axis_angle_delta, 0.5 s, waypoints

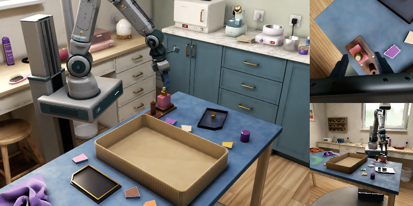R 438 114 155, 20 14 -97, 60 -80 1, 60. Base. Camera 884 -1238 783, -31 83 -46, 94 35 -1

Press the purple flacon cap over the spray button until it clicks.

position: 10.9 -3.5 0.0; rotation: 0.10 -0.34 -0.93 7.0
base: 0.0 0.0 0.0
